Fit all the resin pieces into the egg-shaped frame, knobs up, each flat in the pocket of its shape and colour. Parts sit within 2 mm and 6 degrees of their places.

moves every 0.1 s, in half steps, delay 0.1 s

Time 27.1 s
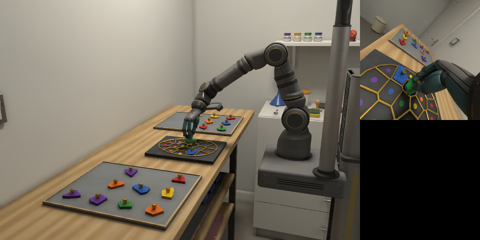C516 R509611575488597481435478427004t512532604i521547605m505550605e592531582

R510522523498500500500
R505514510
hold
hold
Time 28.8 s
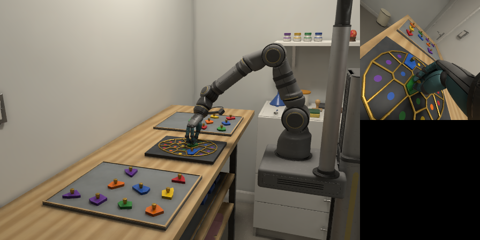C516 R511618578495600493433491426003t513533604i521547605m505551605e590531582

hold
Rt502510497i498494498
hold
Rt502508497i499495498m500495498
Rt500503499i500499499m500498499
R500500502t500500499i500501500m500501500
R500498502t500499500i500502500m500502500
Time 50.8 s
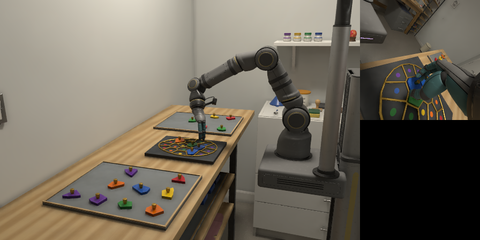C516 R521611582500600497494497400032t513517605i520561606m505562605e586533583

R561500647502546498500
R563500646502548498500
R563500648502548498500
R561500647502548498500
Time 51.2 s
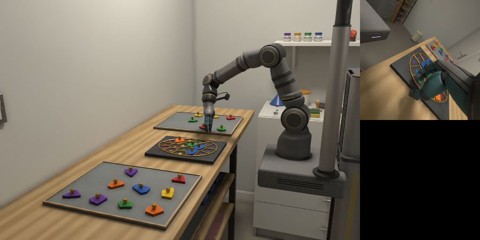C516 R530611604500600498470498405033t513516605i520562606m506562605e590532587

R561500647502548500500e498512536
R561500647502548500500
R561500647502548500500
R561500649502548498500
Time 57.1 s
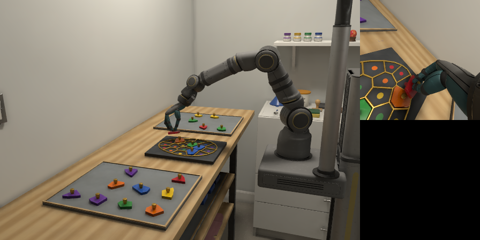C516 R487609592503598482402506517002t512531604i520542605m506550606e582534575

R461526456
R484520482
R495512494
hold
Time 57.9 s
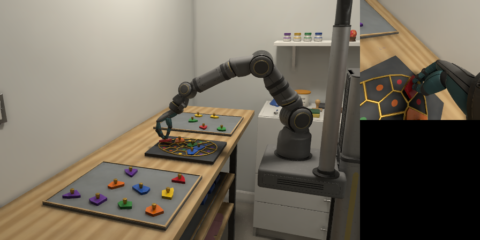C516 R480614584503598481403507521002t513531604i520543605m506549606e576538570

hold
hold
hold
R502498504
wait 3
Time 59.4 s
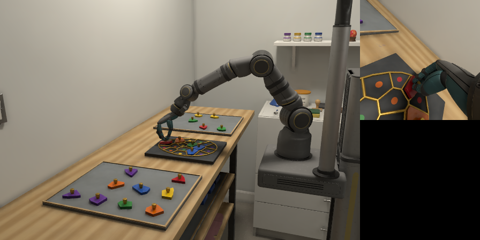C516 R481616585501598482402504520002t513531604i520543605m505549605e576538571

R501508494529500507500t501509497m499491495
R503510492529500507500
R504506496521500506500
R502502500
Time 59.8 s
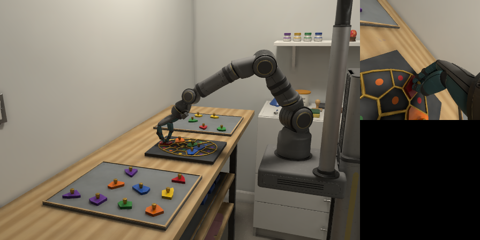C516 R481618584496600498402497520002t513531604i520543605m505549605e577538566

hold
hold
Rt501507498i500498500m500494497
Rt500502499i500499500m500498499
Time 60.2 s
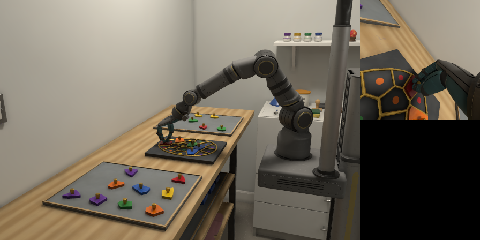C516 R481618584495600501402495520002t513531604i520543605m505549605e578538564

R500498502t500499500i500501500m500501500
R500496502t500499500m500501500
R500492502t500498500i500503500m500501500
R500486504t500498500i500503500m500502500
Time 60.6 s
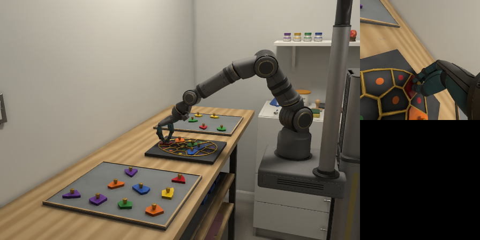C516 R481617584495600501402495520006t513529604i520544605m505551605e578537564

R500474504t500494500i500508500m500505500
R505466508t500489500i500516500m500511500
R517470528t500490500i500515500
R532480557
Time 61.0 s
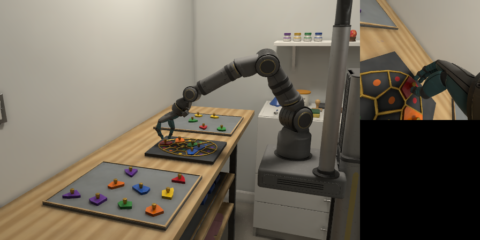C516 R482613585495600501402495520023t513522604i520555605m505559605e579537564

R552490593500500498500
R566494618
R576498633
R578498639500498498500
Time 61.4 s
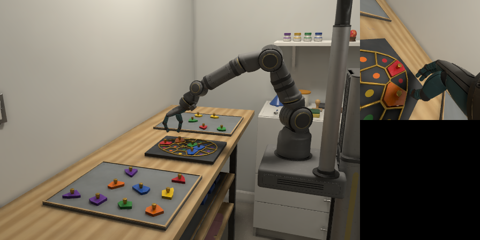C516 R492611604496600501402496520032t513517604i520562605m505562605e586532574

R578500639e521494544
R578500639
R578500639500500498500
R579500641500498496500
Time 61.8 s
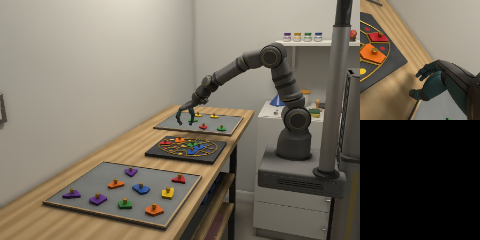C516 R505611625496600501402496520032t513517604i520562605m505563605e589531580

R579500641
R578500639
R578500639500500498500
R578500639
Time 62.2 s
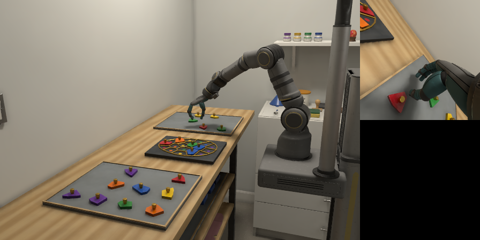C516 R519611650498600500402498519032t513517604i520562605m505563605e588533589

R578500639500500498500
R578502639
R576506635500498498500
R571514625
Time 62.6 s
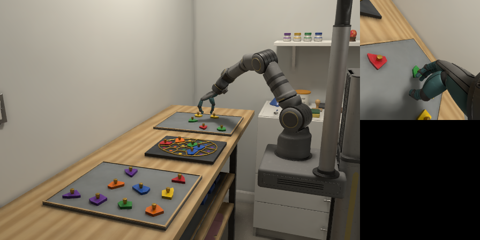C516 R532611675499600500402499518032t513517604i520562605m505563605e586540602

R554518597
R537520565e499542546
R517514532
R507508513
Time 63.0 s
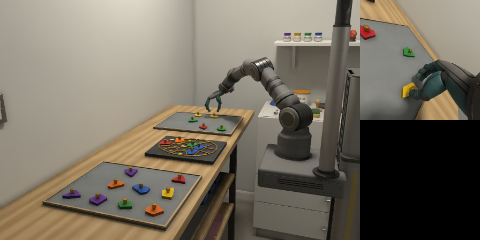C516 R542615691500600499402500518032t513517604i520562605m505563605e586550615

hold
R500500500
hold
hold
hold
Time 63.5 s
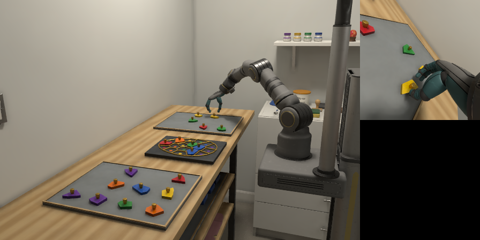C516 R542615692500600500402500518032t513517604i520562605m505563605e586551616

hold
R498500498
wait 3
R500508500t500502500i500497500m501497500
R500516500t500504500i500495500m501495500
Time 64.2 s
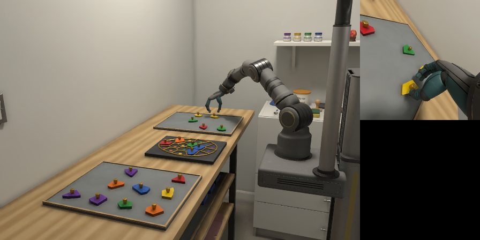C516 R542615692500600500402500518032t513517604i520562605m505562605e586551616

R500520500t500504500i500495500m500495500
R500518500t500504500i500495500m500495500
R500514500t500503500i500495500m500495500
R500510500t500503500i500495500m500495500
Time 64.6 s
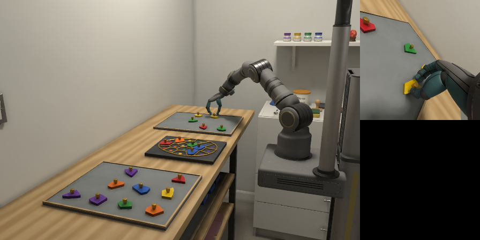C516 R542619692500600500402500518022t513522604i520556605m505556605e585552617

Rt500503500i500495500m500495500
Rt500503500i500495500m500495500
Rt500503500i500494500m500495500
Rt500504500i500494500m500495500
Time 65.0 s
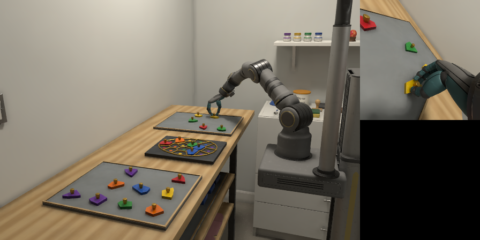C516 R542620692500600500402500518014t513524604i520550606m505551605e585552617

Ri500494500m500494500
Ri500495499m500498499
Rt500503499i499498499m500498498
R500496500t500508497i499498498m499497497
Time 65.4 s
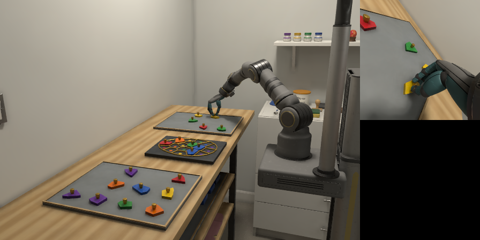C516 R542620692500600500402500518006t513526605i521544606m506547606e585552617

R500484500t501507498i499499499
R498470498t500507498i499498499m500496499
R495452490500498500500
R489440475500494498500i499497499
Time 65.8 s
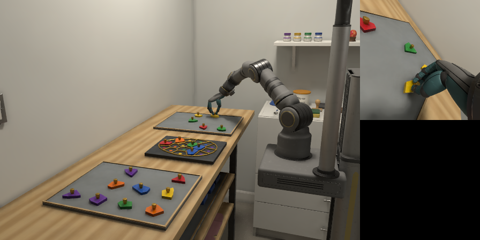C516 R542617692500600500402500518005t513528604i520544605m505547605e586551617

R478448440498488496500
R462466403496480496500
R451486372493476495500m499495497
R445494355493472495500t500508498m499494497
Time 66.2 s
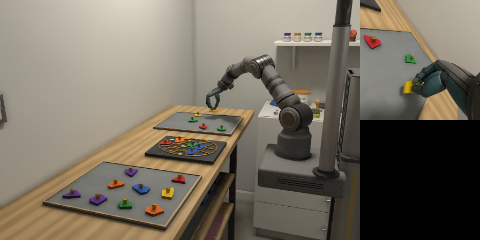C516 R539609683501600499401501512005t513528604i520544605m506547606e586545610

R442498347491470493500t500509498i499496499
R442500345491468493500
R440500343489468493500t500509497
R442500345491468495500
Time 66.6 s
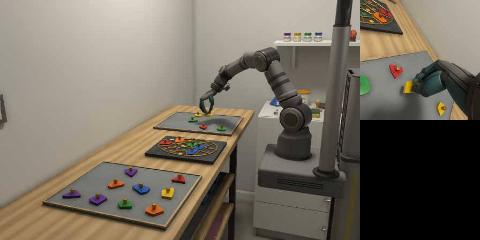C516 R529608657505600496400505494004t513528604i520543605m505547605e587537598

R442500345489468495500
R442500345489468495500
R440500347489470495500
R443500349490470497500e490498465
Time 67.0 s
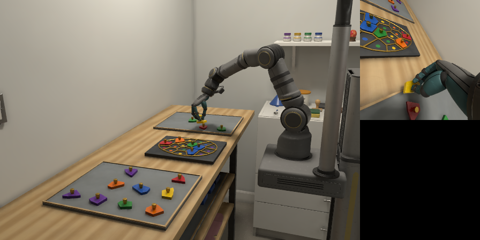C516 R519608629510599492404507474004t513528604i520543605m505547605e589533589

R447508357490472497500
R453518370490474499500
R464524407492482499500t499507498i500498499
R478526444494488499500t498505498m500496498
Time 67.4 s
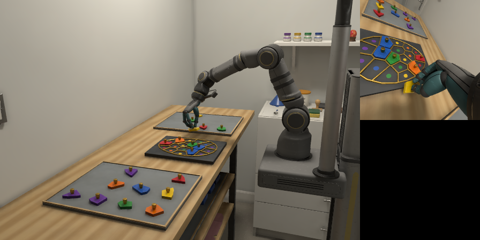C516 R509610600514598488411507456004t513528604i520543605m505547605e586533583

R489520475
Ri500499499
R500504500
hold
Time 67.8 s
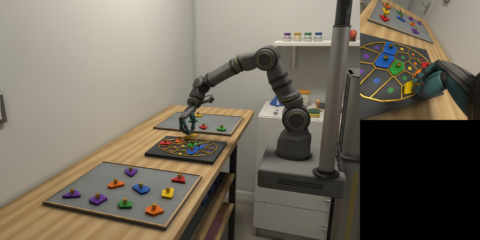C516 R507613595515598486412507452005t512528604i520543605m505547605e584534583

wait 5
R500500502
hold
hold
R500506502500494502500
R500510500499488506500t500506499m500495498
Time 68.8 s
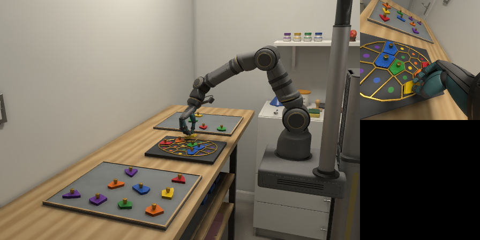C516 R507614595515598486412507453005t512528604i520543604m505547605e584534583

R498512500498488504500
R498510500
R494506503502498502500
R494504505502500504500
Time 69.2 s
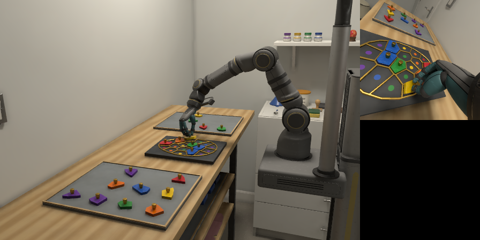C516 R506616595514598487415505447005t512528604i520543605m506547606e583535584

R496504504509500511500
R502506502514500519500
R508508495519500524500
R507510493517500524500t500507497i499500500m499495497
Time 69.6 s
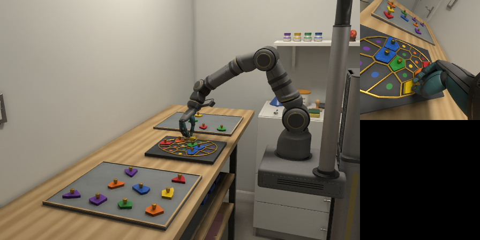C516 R506617596508599491415502447005t513528604i520543604m506547605e584534584

R506508495512500517500t500509497i499499500m499494497
Rt500507498m499495497
Ri500499500m499495498
hold
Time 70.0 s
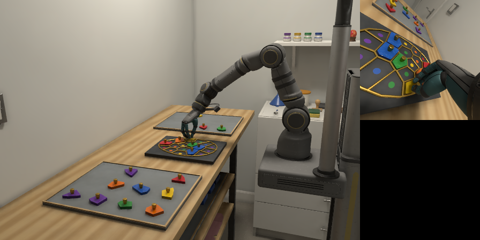C516 R507618595496600499415496447005t513528604i520544605m505546605e589532582

Rm500495498
Rt500506498m500496498
Rt500502499m500499499
R500500502t500499500i500501500m500501500
R500498502t500499500i500502500m500501500
R500496502t500498500i500503500m500502500
R500492500t500497500i500503500m500502500
R500486500t500494500i500507500m500507500
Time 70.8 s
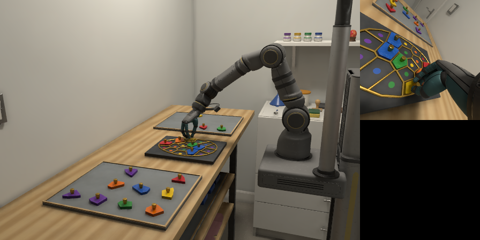C516 R507618595496600499415497447009t513525604i520546605m505549605e589532582

R500476502t500489500i500515500m500513500
R501468510500496500500t500492500i500514500
R509470533500488500500t500496500
R522478562502478498500
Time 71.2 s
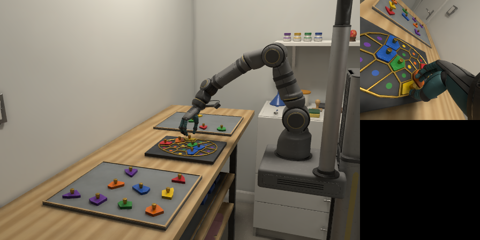C516 R507613597496600499416496445032t512516604i520561605m505561605e591531582

R536490601502464498500
R545496628502452498500
R553500645502446498500
R555502651502444498500
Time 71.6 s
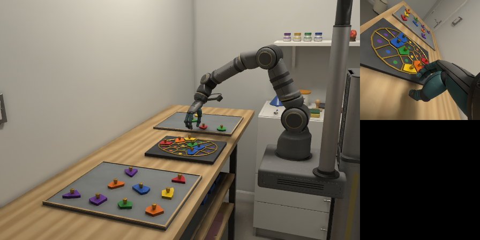C516 R514611617498600500433498425033t512516604i520562605m505562605e585536591

R555508647502446496500
R550514636500448496500
R539518605500460496500
R527520572500472498500
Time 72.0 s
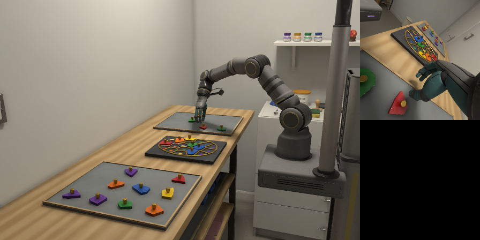C516 R523613639499600499457499410033t512516604i520562605m505562605e579545603

R514514537
R505508514
hold
hold
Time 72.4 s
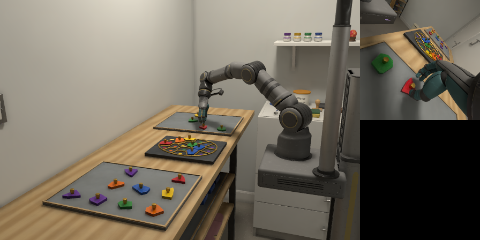C516 R525615645500600499465499406033t512516604i520562605m505562605e577552610

R498500500
Re493500495
hold
hold
hold
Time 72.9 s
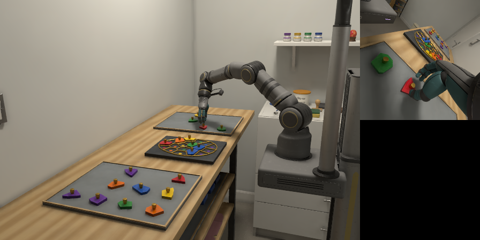C516 R525615646500600500465500406033t512516604i520562605m505562605e576552610

R500508500t500502500i500499500m500497500
R500516500t500504500i500496500m500495500
R500522500
R500520502t500504500i500496500m500495500
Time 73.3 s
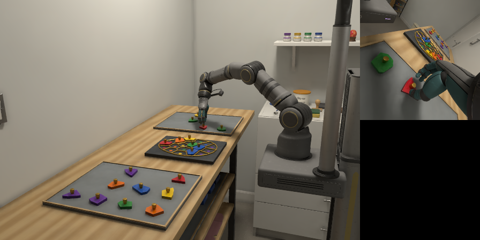C516 R525616645500600500465500406029t513518604i520560605m505559605e576552610

R500514502i500497500m500495500
R500508500t500503501i500497501m500495500
Rt500503501i500497501m500495500
Rt500504500i500496500m500495500
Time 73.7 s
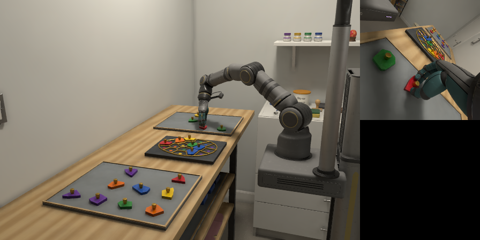C516 R525619646500600500465500406020t513521604i520556605m505553605e575553610

R500500500t500505500i500494500m500495500
Rt500506500i500494500m500495500
Rt500505500i500494500m500495500
Rt500506500i500493500m500495500
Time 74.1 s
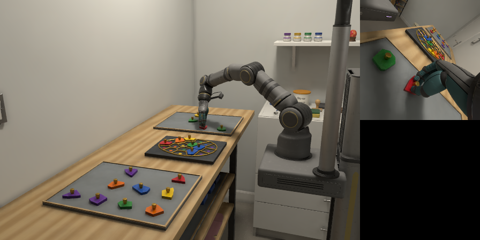C516 R525620646500600500465500406010t513527605i520550606m505547605e575553610

Rt500500499i500493499m500500499
R500498500t500505499i499498499m500498499
R500496502t501510497i499498498m500496497
R500484500t501511497m500495498
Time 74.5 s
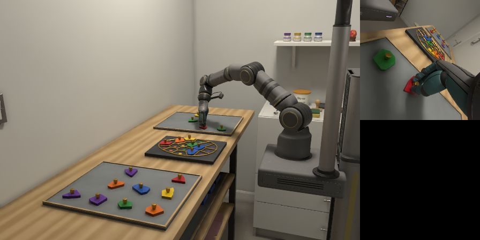C516 R525620646500600500465500406006t513527605i521545606m505546606e575553610

R500472500i499497499
R497452494500504500500
R491442487500512500500t500508498
R476448466500532498500i499495498
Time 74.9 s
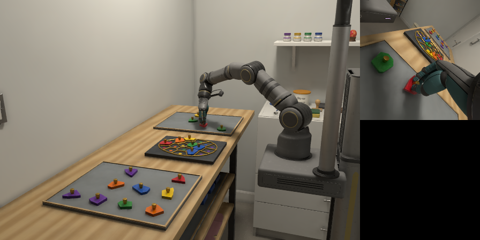C516 R525615645500600500465500406005t513529605i520547606m505546606e576552609

R464468445498552496500
R453486428497570494500
R448494419497578494500
R445498415497582494500t501510496m500495497
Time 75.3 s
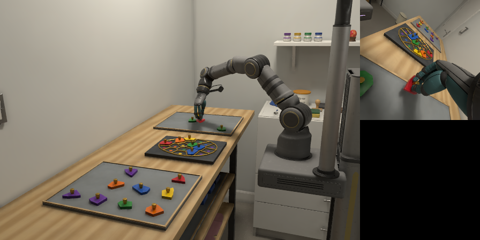C516 R518609635502600499436501423004t513529605i520546605m505546606e580541598

R445498413497584494500t501511496m500494497
R443498413499584492500t501512496i498495498
R443498413499584492500
R443498413501584490500
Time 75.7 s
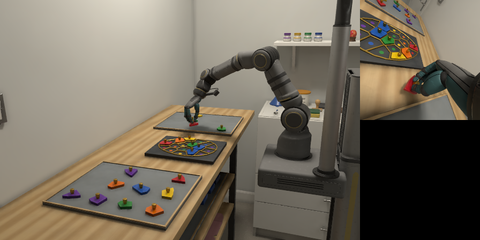C516 R510609622505600496409503459004t513529604i520546605m506546605e585535588

R445500415501584490500
R443498413503584490500
R441500413503584490500
R439498414503584492500e465518417
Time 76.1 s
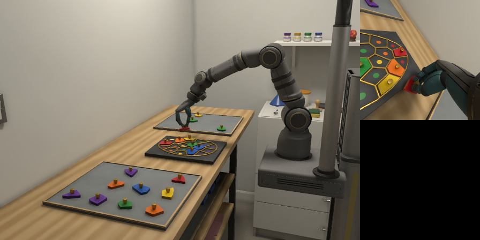C516 R499609604510599493402511515004t513529604i520547605m506546605e587532575

R439498416505586489500e450534407
R441496415507586489500
R443498415509584487500
R446508419507580487500
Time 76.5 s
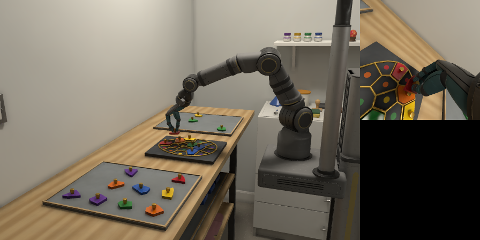C516 R488608589512599490423516562004t513529604i520547605m506546605e577540559

R453518428507572489500
R465528449505552491500
R479528468504532496500
R491522487
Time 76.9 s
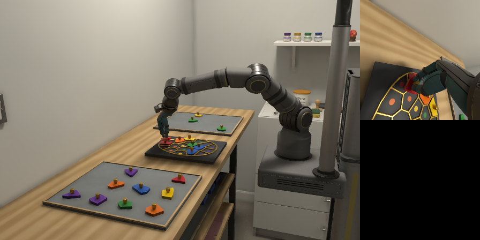C516 R481612577514598489454517587004t513529604i520547605m506546605e565553551

R498512498
Rt500508498i500496499m499495498
hold
hold
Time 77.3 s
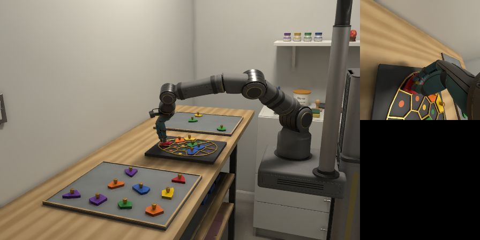C516 R480614575514598488458517589004t513529605i520547606m506546605e565554551

hold
R502506502500500498500
R502510502500500496500
R500512502
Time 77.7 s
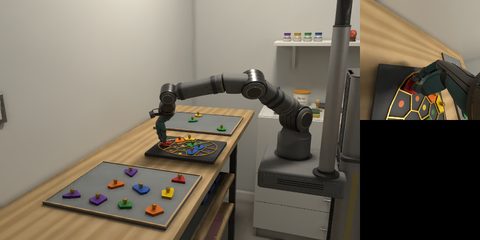C516 R480615575515598488458517589004t513529605i521546606m505546606e565554551

R498510502
R496506504502500502500
R497502506504500504500
R498502504509500511500
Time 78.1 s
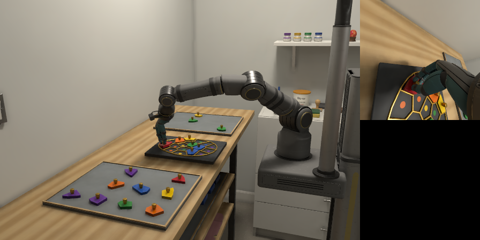C516 R480616576515598489458516589004t513529605i521546606m505546606e564556551

R502504500516500516500
R508508495520500522500
R510508495520500522500
R508506497514500515500
